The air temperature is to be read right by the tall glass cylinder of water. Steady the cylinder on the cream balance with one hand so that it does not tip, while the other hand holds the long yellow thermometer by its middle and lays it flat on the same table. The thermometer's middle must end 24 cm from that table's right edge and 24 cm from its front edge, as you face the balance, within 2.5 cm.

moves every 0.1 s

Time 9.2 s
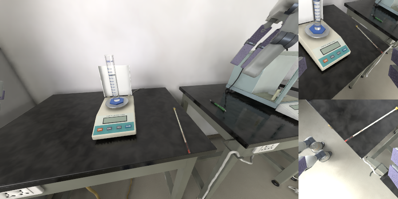C528 R549511304470594515556504583120e606500263 L441518286557546568581478446120e373536210

R500500500500500500460 L500500500500500500460
R499503503501504501460 L501501506499499501460
R496508508504509501460 L502502515499498503460
R494514514506514502500e506508500 L504503526498497505500
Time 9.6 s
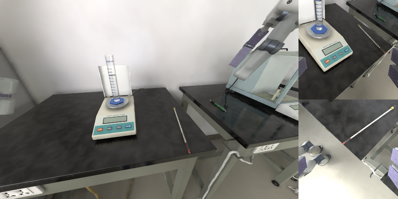C528 R548513307471593521563502578115e607501262 L441518290555548568583480448115e372535214

R491518519507517503500e505511504 L506503535497496505500
R490521522507518503460e504510504 L506503540497495506463
R490521522507518503460e502508505 L506504541498495506500
R490520522507518503460e501509508 L506503541498495506500
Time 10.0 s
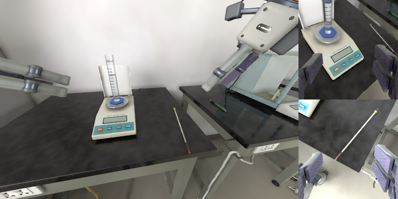C528 R544520314474590535579498561080e608504264 L443519304548555569587484453080e374528231

R490520522507518503460e499508509 L506503541498495506500
R490521522508518503460 L506503542498495506500
R490522522508518503460 L506504542498495506500
R491521521507518503477 L506503540499495506500
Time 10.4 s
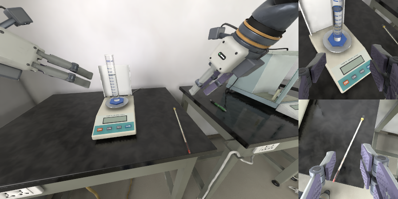C528 R540530325483584552593496535040e607506268 L446521323537562569591490459070e380523247

R491522520507518503500 L506504540498495506500
R492523519507518503500 L507505539498495506500
R493523516508518503500 L508505536498495506500
R495520512507517503500 L507505530499495505500
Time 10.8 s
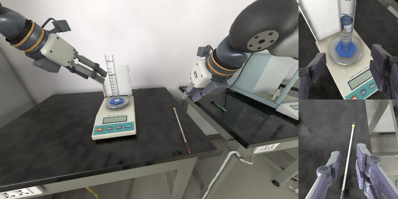C528 R536540332495577563600498510025e602506272 L450523339527568568594497466070e389518260

R498516507506515502500 L505504523499496504500
R499510504504510502500 L503503514500497503500
R500505502502505501500
R500501500
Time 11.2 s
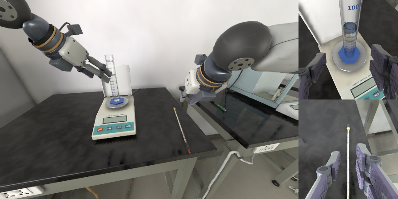C528 R536543334502574567600500497025e599505275 L451524344523570568595500469070e393516265

hold
hold
R500511502498500496500 L503502507
R499523505497500492500 L506505515
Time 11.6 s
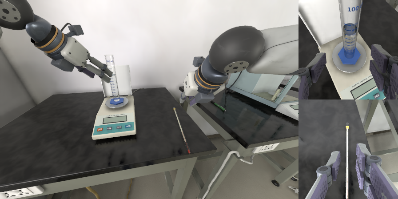C528 R536546334505575566600496497025e598505276 L451525346523569568595500469070e394516265

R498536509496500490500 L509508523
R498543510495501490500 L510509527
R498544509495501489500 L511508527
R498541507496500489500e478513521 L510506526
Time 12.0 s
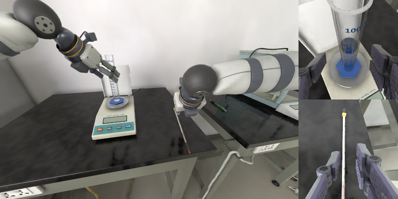C528 R535561337516578561598483497025e590507283 L455528355523570568595500469070e400516271

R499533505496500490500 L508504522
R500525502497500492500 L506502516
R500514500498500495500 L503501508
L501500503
